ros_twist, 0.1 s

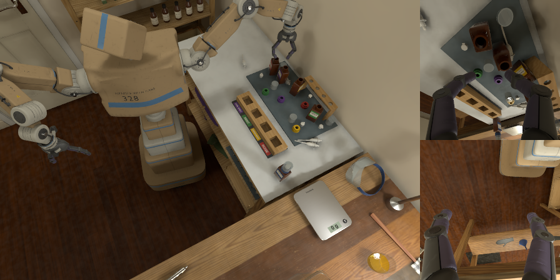R 301 -362 185, 0 0 -100, 0 100 0, 126, tips 0 -74 146, 0 74 147. L -16 747 180, 19 -5 -98, 37 93 2, 49, tips 0 33 146, 0 -32 146. Base. Camera 823 144 1145, -42 10 -90, 25 97 -1

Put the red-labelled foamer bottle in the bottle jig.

right_twist: {linear: {x: 0.000, y: 0.000, z: 0.000}, angular: {x: 0.00, y: 0.00, z: 0.00}}
right_gripper: {position: 0.126}
right_thumb: {thumb_x: 0.000, thumb_y: 0.000, thumb_z: 0.000}
right_index: {index_x: 0.000, index_y: 0.000, index_z: 0.000}
left_twist: {linear: {x: -0.082, y: 0.003, z: -0.054}, angular: {x: -0.07, y: -0.08, z: 0.29}}
left_gripper: {position: 0.050}
left_thumb: {thumb_x: 0.000, thumb_y: 0.000, thumb_z: 0.000}
left_index: {index_x: 0.000, index_y: 0.000, index_z: 0.000}
cmd_vel: {linear: {x: 0.000, y: 0.000}, angular: {z: 0.00}}
